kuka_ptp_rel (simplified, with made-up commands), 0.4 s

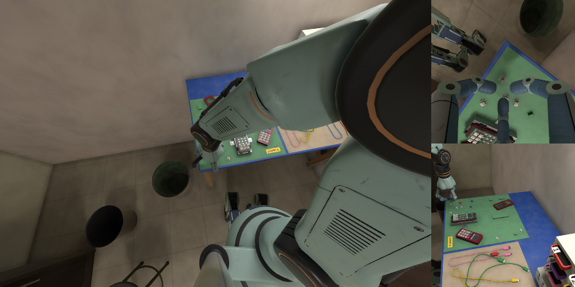R joints -44 12 133 -14 28 38, 223 240 38, 0 0 -100, 95 32 0, 24, tips 0 -20 132, 17 10 132, -17 10 133. Torso joints 217. Base. Camera 35 213 619, 41 2 -91, 5 -100 0

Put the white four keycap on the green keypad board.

PTP_REL {A1 0.11, A2 2.79, A3 0.32, A4 -2.50, A5 -3.03, A6 3.10}
GRIP(24.2)
